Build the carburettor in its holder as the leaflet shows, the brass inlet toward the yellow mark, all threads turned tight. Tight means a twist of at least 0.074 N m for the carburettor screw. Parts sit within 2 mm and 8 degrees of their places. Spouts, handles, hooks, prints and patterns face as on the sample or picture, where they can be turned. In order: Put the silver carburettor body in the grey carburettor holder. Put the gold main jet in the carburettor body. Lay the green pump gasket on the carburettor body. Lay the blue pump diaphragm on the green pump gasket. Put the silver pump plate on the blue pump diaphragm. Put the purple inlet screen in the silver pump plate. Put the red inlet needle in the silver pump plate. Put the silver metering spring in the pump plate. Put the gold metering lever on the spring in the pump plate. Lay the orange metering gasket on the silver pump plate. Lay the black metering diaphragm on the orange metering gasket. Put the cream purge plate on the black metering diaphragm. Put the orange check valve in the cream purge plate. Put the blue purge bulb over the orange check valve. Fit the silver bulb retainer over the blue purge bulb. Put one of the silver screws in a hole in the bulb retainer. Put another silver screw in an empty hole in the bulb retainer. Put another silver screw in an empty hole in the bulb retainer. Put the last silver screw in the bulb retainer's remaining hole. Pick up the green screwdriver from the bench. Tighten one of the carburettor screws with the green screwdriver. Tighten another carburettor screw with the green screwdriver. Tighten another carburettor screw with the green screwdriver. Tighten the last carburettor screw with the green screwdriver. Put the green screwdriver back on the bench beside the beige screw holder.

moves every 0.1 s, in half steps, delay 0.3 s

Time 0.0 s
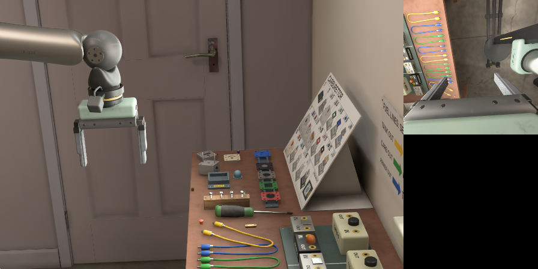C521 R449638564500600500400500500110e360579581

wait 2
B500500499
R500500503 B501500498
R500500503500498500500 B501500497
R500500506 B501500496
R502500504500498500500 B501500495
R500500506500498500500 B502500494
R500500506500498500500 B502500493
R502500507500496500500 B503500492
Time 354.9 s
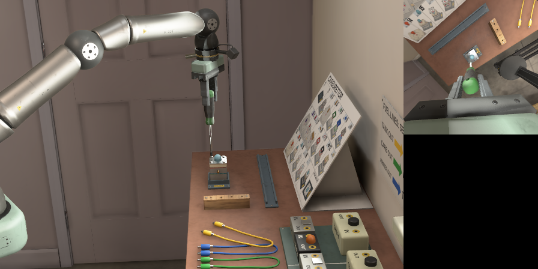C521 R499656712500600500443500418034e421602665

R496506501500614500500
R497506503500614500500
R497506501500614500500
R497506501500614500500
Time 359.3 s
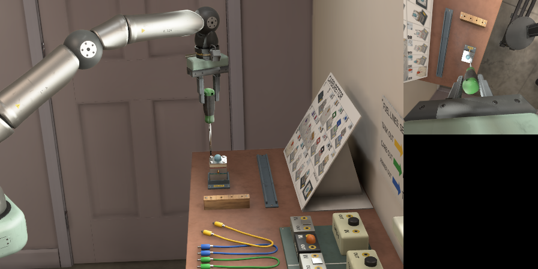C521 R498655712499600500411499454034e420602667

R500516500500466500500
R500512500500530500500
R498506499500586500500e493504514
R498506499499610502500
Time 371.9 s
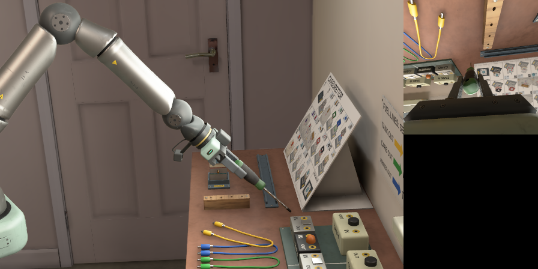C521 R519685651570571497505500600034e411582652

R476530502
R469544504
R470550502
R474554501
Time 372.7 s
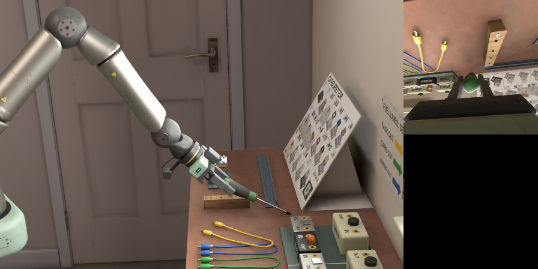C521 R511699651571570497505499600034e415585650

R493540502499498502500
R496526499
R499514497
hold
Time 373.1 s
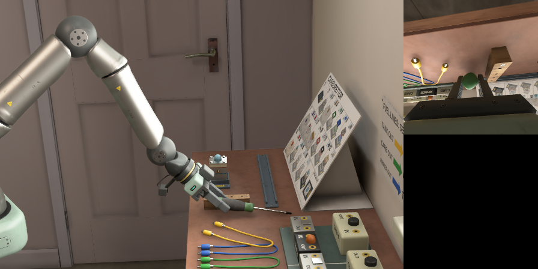C521 R507710652571570497505499600034e421591650

hold
hold
R501504498499502502517
hold
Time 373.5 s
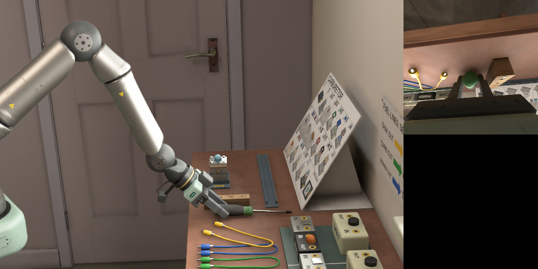C521 R507714652571570498504499600034e423593650

hold
hold
hold
hold
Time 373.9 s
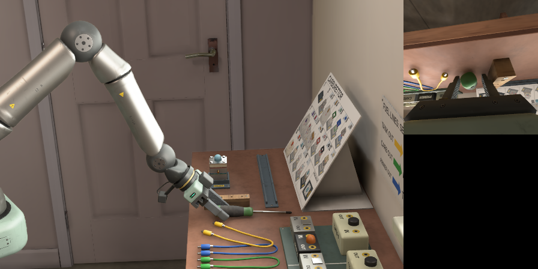C521 R507715652570571497505500600050e423593650

hold
R498484499
R496464501
R485442501
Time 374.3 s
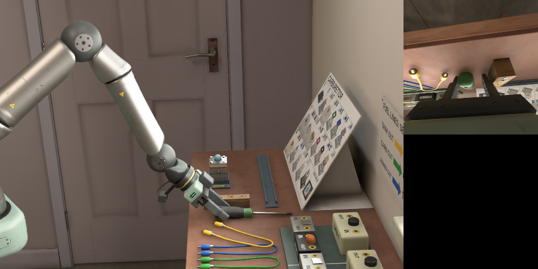C521 R507714652570571497505500600050e423593651

R474426501
R463420502
R460426500
R468444501
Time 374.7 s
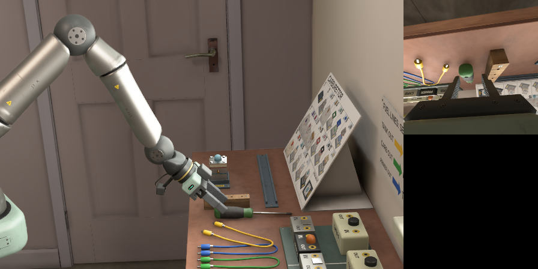C521 R505707652570571497505500600050e418587650

R480464501
R491484501
R498496499
hold
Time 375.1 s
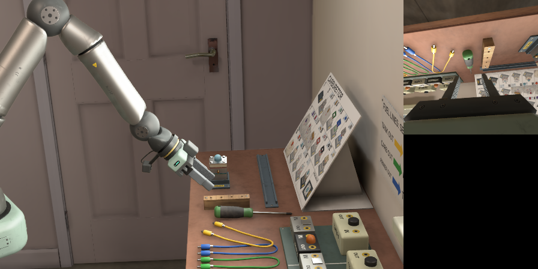C521 R498692652570571497505500600050e404575650

hold
hold
hold
hold
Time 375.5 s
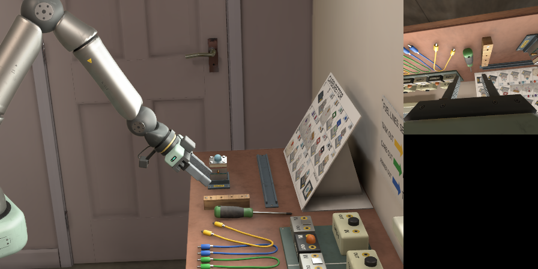C521 R496689652570571497505500600050e402574650

hold
hold
hold
hold
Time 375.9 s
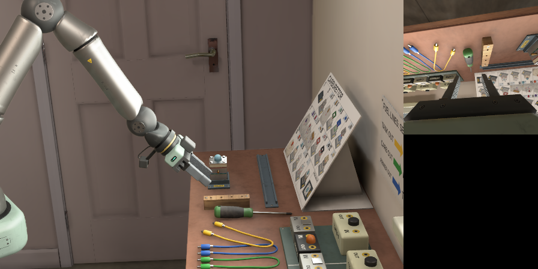C521 R496689652570571497505500600050e402574650

hold
hold
hold
hold
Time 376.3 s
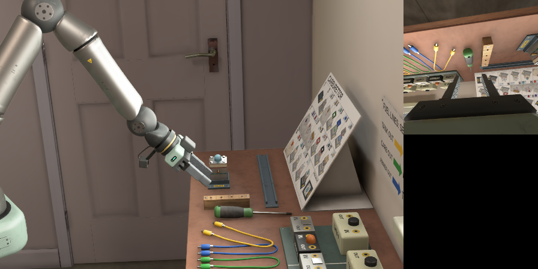C521 R496689652570571497505500600050e402574650

done
